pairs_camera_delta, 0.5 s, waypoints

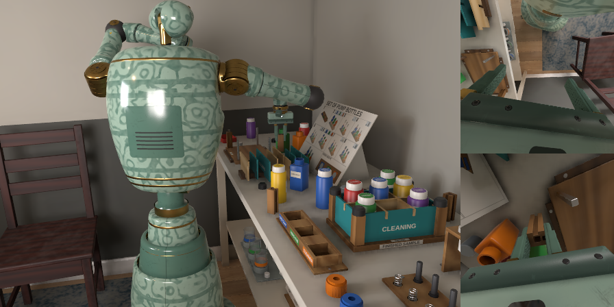R 231 -69 1830, 4 96 27, -100 4 -1, 25. L -187 -235 1637, 4 96 27, -100 1 10, 110. Base. Camera 1325, -4 -96 -27

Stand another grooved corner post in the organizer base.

R: position x=-39 y=-79 z=-48 rotation rx=+1.6 ry=+47.2 rz=+13.1 grip=-25 | L: position x=+0 y=-1 z=+0 rotation rx=+0.0 ry=+0.0 rz=+0.0 | base forward=+0 left=+0 turn_left=+0.0
